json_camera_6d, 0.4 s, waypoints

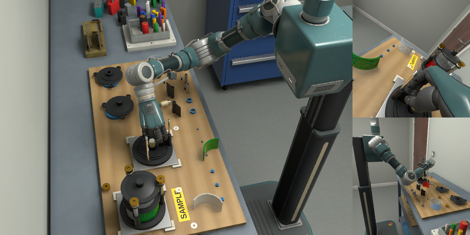R -49 63 1301, 15 71 69, 24 65 -72, 1, tips 14 40 125, 24 56 125, 6 56 126, -10 43 56, -22 41 51. Base. Camera 1088, 0 -68 -73
{"arm": {"position": [-0.049, 0.063, 1.301], "rotation": [0.959, -0.274, 0.072, 0.239, 0.649, -0.722], "gripper": 0.001, "thumb": [0.014, 0.040, 0.125], "index": [0.024, 0.056, 0.125], "middle": [0.006, 0.056, 0.126], "ring": [-0.010, 0.043, 0.056], "little": [-0.022, 0.041, 0.051]}, "base": [0.000, 0.000, 0.000]}

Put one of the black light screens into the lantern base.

{"arm": {"position": [-0.049, 0.063, 1.301], "rotation": [0.959, -0.274, 0.072, 0.239, 0.649, -0.722], "gripper": 0.013, "thumb": [0.014, 0.033, 0.125], "index": [0.024, 0.061, 0.125], "middle": [0.006, 0.061, 0.126], "ring": [-0.010, 0.043, 0.059], "little": [-0.022, 0.041, 0.054]}, "base": [0.000, 0.000, 0.000]}
